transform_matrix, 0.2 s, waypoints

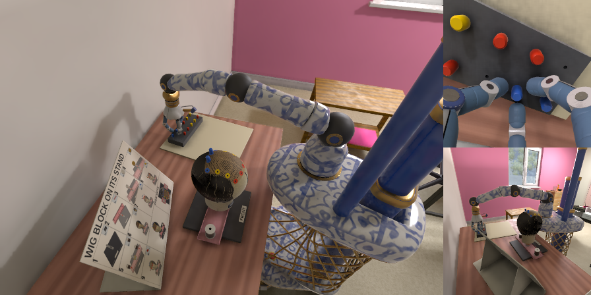R 699 78 53, 0 0 -100, -10 100 0, 23, tips 0 -19 146, 17 10 147, -17 10 146. Base. Camera 51 697 823, 37 -59 -71, -84 -55 2
matrix: -0.995 -0.095 0.000 0.699 -0.095 0.995 0.000 0.078 0.000 0.000 -1.000 0.053; gripper: 0.023; thumb: 0.000 -0.019 0.146; index: 0.017 0.010 0.147; middle: -0.017 0.010 0.146
base: 0.000 0.000 0.000

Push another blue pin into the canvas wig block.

gripper: 0.014; thumb: 0.000 -0.014 0.146; index: 0.012 0.007 0.147; middle: -0.014 0.008 0.147
